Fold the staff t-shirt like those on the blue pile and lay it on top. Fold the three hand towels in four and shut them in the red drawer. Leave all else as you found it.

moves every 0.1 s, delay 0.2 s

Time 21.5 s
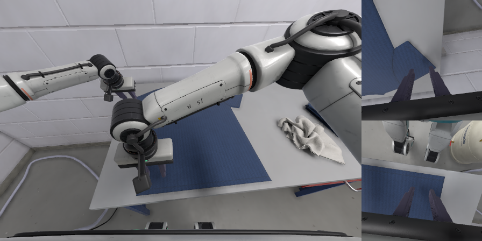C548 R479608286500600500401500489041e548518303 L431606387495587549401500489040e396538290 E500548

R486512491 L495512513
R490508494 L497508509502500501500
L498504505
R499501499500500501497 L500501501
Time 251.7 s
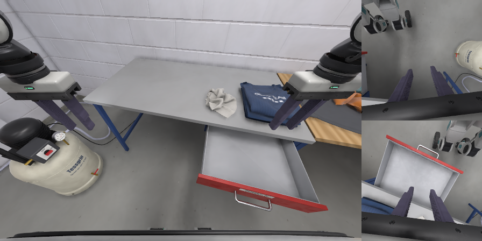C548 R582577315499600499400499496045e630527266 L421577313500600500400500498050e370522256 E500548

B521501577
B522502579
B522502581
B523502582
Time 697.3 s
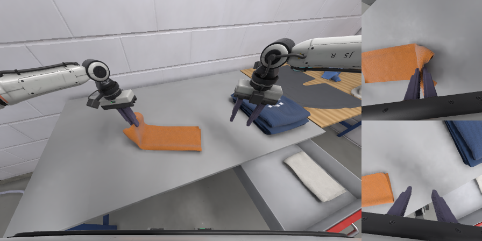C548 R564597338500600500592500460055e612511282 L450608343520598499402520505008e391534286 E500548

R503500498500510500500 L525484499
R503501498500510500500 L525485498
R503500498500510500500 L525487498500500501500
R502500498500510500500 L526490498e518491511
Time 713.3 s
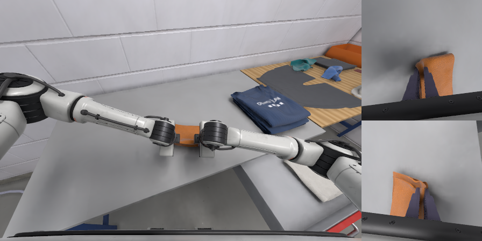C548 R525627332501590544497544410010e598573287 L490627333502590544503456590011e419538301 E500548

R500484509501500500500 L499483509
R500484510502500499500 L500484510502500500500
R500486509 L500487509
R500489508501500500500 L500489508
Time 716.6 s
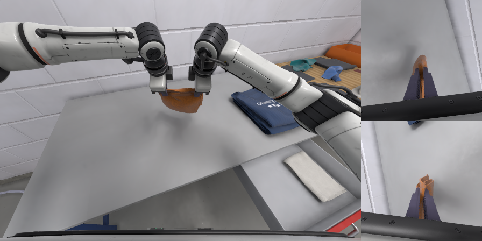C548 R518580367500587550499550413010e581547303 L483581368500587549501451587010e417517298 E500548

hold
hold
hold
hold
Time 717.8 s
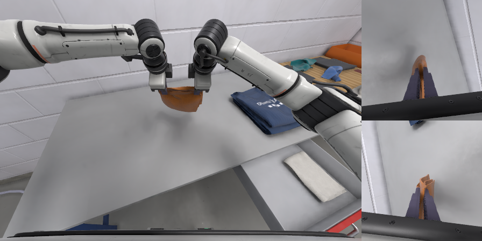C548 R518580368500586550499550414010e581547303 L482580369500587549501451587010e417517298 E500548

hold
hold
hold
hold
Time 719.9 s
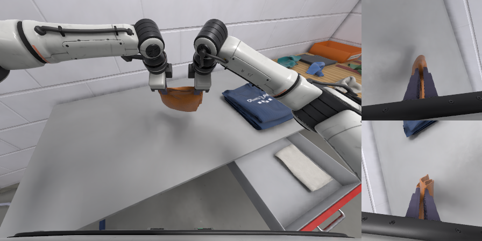C548 R518579368500587550500550413010e581547303 L483580369501587549500451587010e417517298 E500548

R501500499 L501500500 B497500429
B498500429
B498500431
L500500500500501500500 B498500437
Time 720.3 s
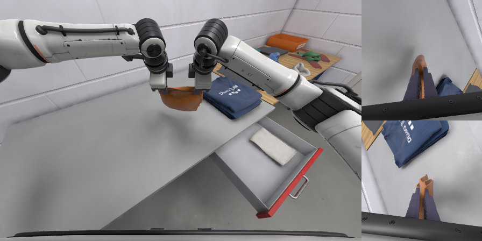C548 R518579368501587550499550413010e579547305 L483580369500587549500451587010e415517296 E500548

B498500446
L499499500 B498501457
R499500500 L498500500 B499501469
R498500500 B500500483
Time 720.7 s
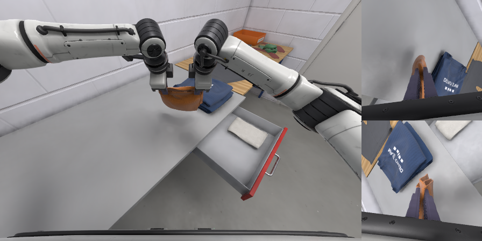C548 R518579368500587550499550413010e580547304 L483580369500587549501451587009e416517297 E500548

L498500500 B499499492
R499500501 B498500488
B495500474
R501499500 L501500499 B493500459
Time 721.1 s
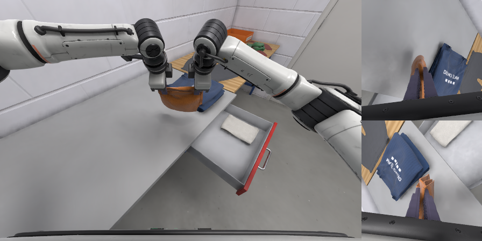C548 R518580368501587550499550413010e581547303 L482580369501587549500451587009e417517298 E500548

R503499499 L503500499 B491500447
B489501438
B487501431
R500500500 L500499500 B487501428
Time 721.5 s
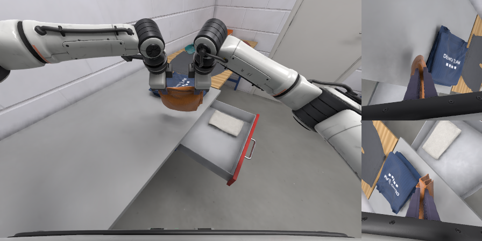C548 R518579368501587550499550413010e581547303 L483580368501587549501451587009e417517298 E500548

R501500500 B488501428
B488501431
B489501437
B490500445
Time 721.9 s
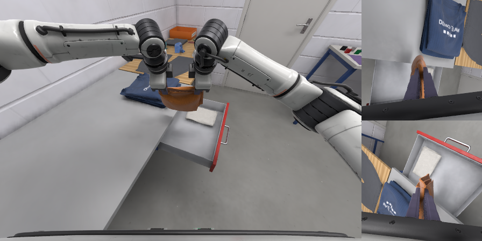C548 R519579368500587550499550413010e579547305 L483580369501587549501451587009e415517297 E500548

L499500500 B492500455
R499500500 B495500468
L498500500 B497500483
R497500501 L497500500
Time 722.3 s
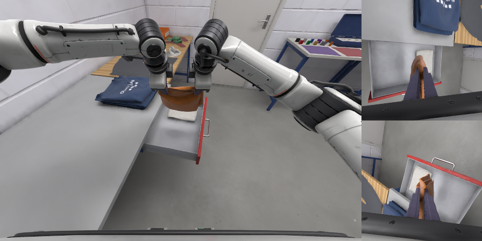C548 R518579368500587550499550413010e580547304 L483580369500587549501451587009e416517298 E500548

hold
L500500500
R501500500
hold
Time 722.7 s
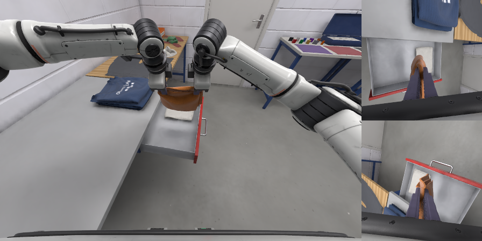C548 R518579368501587550499550413010e581547303 L482580369501587549501451587009e417517298 E500548

hold
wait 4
R499503503 L499503503
R498506506500501500500 L498506507501501500500
R496509508501502500500 L497509512501502500500
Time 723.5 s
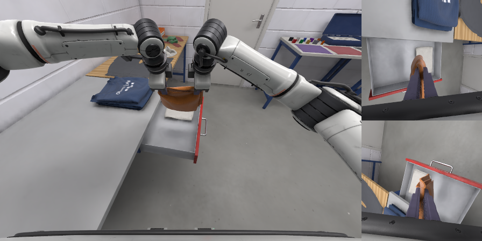C548 R518579368501587550499550413010e581547303 L482580369501587549501451587009e417517298 E500548

R495512510501502500500 L496511515501503500500
R495515512501503500500 L496514516501503500500
R495517513502503500500 L495516517502503500500
R495517513502503500500 L495518517502503500500
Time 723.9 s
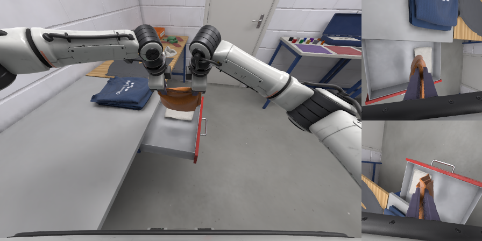C548 R516583371502586550498551414010e578548303 L481584373502587550502450587009e417520299 E500548

R495517513 L495517517502503500500
R495518512501502501500 L496518516501503500500
R496519511502503501500 L497519515501503500500
R497519511502503500500 L497518514502503500500
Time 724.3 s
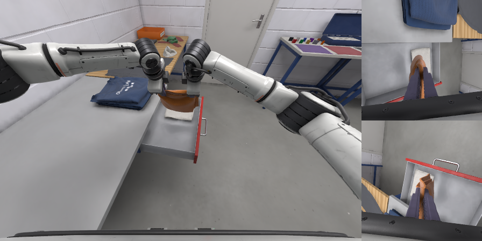C548 R514591377504585552495552415010e574551304 L479591381504586552506448585009e417525300 E500548

R497519511502503500500 L497518513502503500500
R497519510501503500500 L498519513502503500500e504510502
R497519509501503500500 L499520512502503500500e505508502
R498519508502503500500 L499520510502503500500e504511502
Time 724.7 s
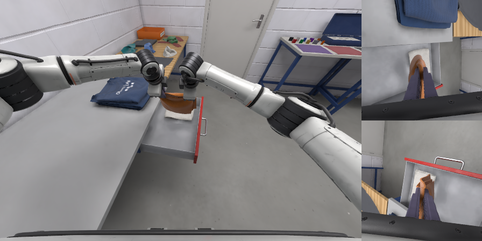C548 R513600382506584553491554416010e569554304 L478599387506585553509447584009e419531301 E500548

R499520508502503500500 L499520509502503500500
R499521507 L500520509502503500500
R500520507501502501500 L500520508
R500521506502502501500 L501521506501502500500
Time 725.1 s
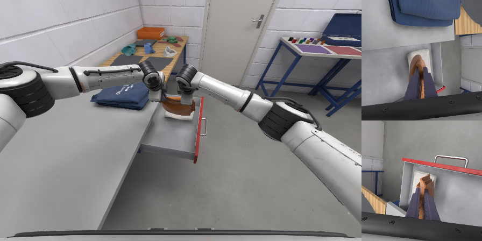C548 R512609386509584554488555417010e565557303 L477609392509584554513445583009e421536302 E500548

R501522506 L501522506
R501524505501501500500 L500523506501501500500
R501525505 L501524505
R501523504501500500500 L501524504502500500500
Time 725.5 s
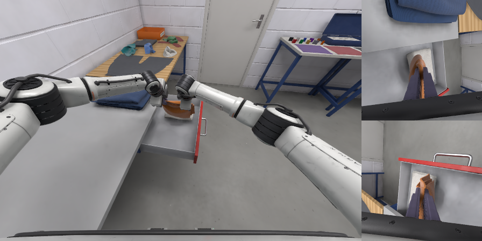C548 R512618389510583555486556418010e562561302 L477618395510583555514444582009e424542303 E500548

R501522503501500500500 L501522503
R500519499 L500519499
R499515494 L499515494e498504499
R498512488 L497512488e493499500
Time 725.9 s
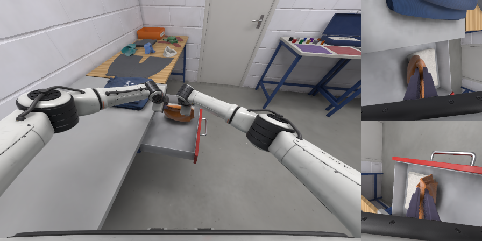C548 R512630391510582556485557419010e558566300 L478630397510582556514443581009e428550302 E500548

R497509484499500500500 L497508485499501501500e488499497
R497506485 L497506485e491499499
R499504489 L498504489499500500500e492499498
R499502495 L499501494
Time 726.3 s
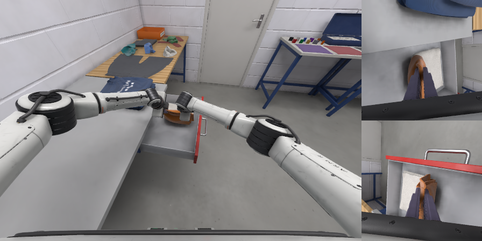C548 R511634386510582556486557419010e560568299 L477634392510582556515443581009e425550302 E500548

R499501498
hold
hold
hold
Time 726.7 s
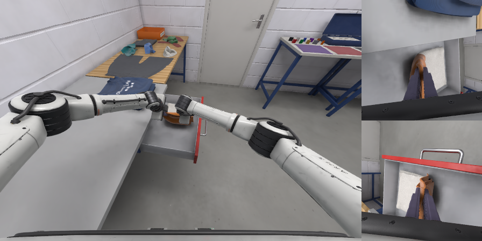C548 R511635383510583555486556418010e562570298 L476635389510583555514444581009e422550301 E500548

hold
R500499501
hold
R500500501
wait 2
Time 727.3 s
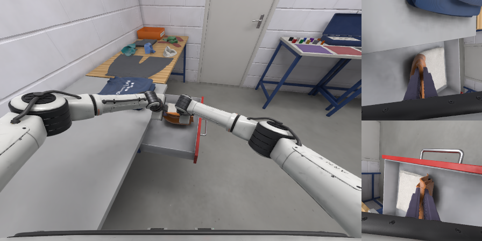C548 R511635383510583555486556418010e561570298 L476635389510583555514444582009e422550301 E500548

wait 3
R499502497 L500503497
R499504493499500500500 L499505494499500501500
R499508490498501501500 L497508491498500501500
R498510488498501501500 L497510488498501500500
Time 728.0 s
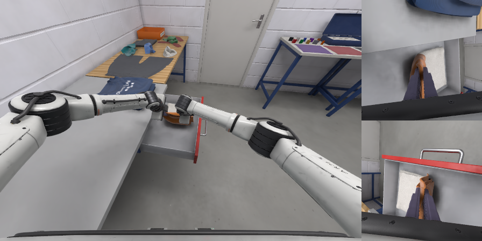C548 R511636383510583555486556418010e562570298 L476636389510583555514444582009e422550301 E500548

R497512486498500500500 L497513485498501500500
R497513484497500500500 L497514484497500501500
R498515484497500501500 L497515483496500501500
R498516484497500501500 L497515484496501501500
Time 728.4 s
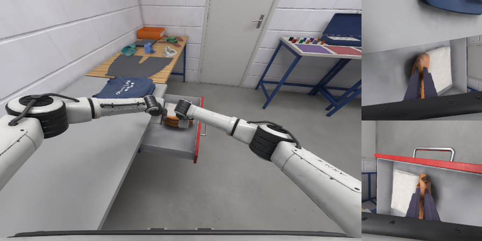C548 R510640378510584553485554417010e563572297 L475640384510584553515446583009e420551300 E500548

R497516484496500501500 L497516484496501501500
R496516484495501501500 L497516484495500501500
R496516485494501501500 L497516484495500501500
R497516485494500501500 L497516485495500501500
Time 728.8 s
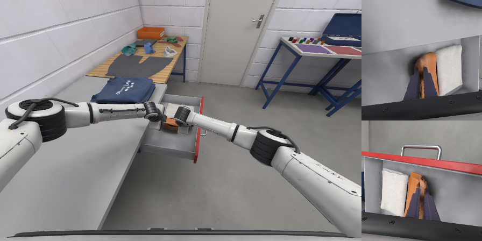C548 R509647370509587549485549414009e564576295 L474647376509587548516451586009e418554299 E500548

R498515486495500501500 L498515487495500501500e503504500
R499513489496500501500 L499513489496500501500e504502501
R499510492497500501500 L499510491497500501500
R499507494497500501500 L499507494497500501500
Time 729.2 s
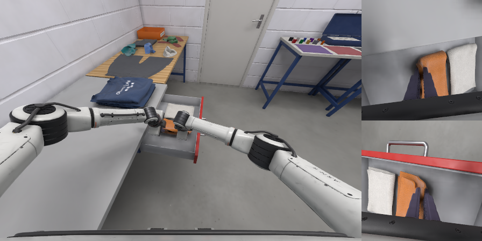C548 R507654364508591542484542411009e563578293 L473654370508591542516458589009e418556299 E500548

R499503497 L499503497
L500501499
hold
hold
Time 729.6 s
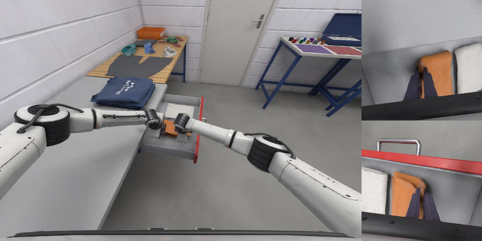C548 R507657361507592538484539409009e562580293 L472657367507592538516461591009e419557299 E500548

R500499498498500500513 L500499498498500500514
R499498496496499500520 L499498496496500500520
R499497495496499501500 L498497495496500501500
R499497495497499501526 L499497495496500501526
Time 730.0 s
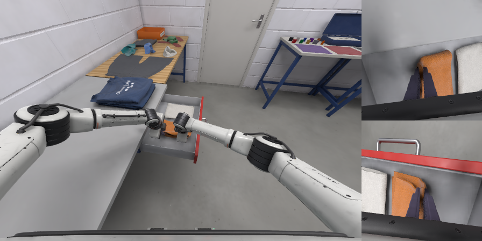C548 R507656361506593536484536408009e562579293 L472656367507593536516463592009e419556299 E500548

R499498495497499500500 L500497495497500500500
R499498495496499500533 L499498495497500500507
R499498494496498501500 L498499494497500501500
R500499495 L499498496497500501500
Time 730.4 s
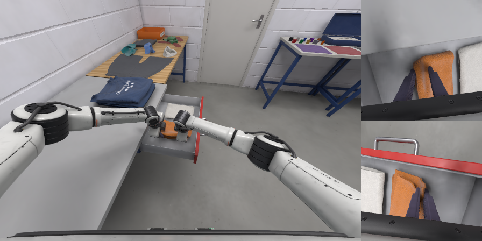C548 R506655359505594532485533407021e563579293 L472655364506595532516467593042e419555299 E500548

R500500497498499500500 L500498497
R499500499499500500500
R499499500
hold
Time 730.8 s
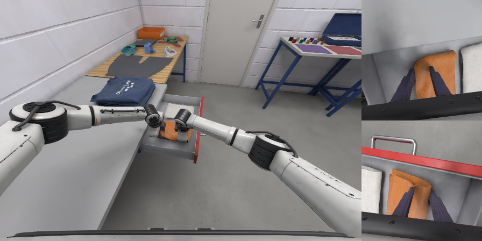C548 R506655357504596529487529405042e563578293 L472655363505596529517471594042e419555299 E500548

R500500498 L500500499
R499498491498498500500 L498498492498500500500
R497495485496496500500 L497495485497500501500
R497493486496496500500 L498492486497500501500
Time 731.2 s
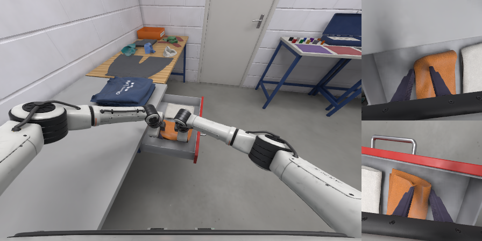C548 R506655356504596529487529405042e563578293 L471655362505596528517471594042e418555299 E500548

R499492491497497501500 L498492490497500501500
R500490496498497501500 L499491495497500500500
R500489499499498500500 L500489499498500500500
R499487500499498499500 L500487500
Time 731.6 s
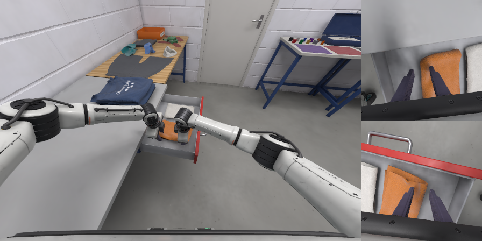C548 R505651351502597524492524403042e566578293 L470651357504597524517475595042e415552299 E500548

R499486500499498500500 L500486499499500500500
R500484500499498500500e504490505 L500485500499500500500e499489502
R501483500499498500500 L500483501
R500481501499498500500 L500482500499500500500
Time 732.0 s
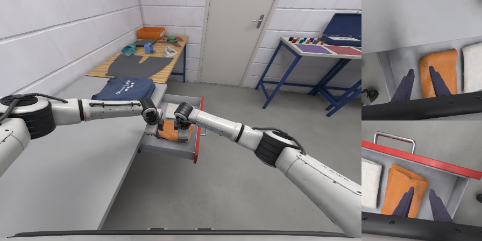C548 R505645351501597523495523403042e567576295 L470645357504597523517477596042e414550299 E500548

R500482500499498500503 L500481500499500500503
R500482500499498500500 L500482500499500501500
R500484500499498500500 L500484500499500501500
R500488500 L500488500499500500500
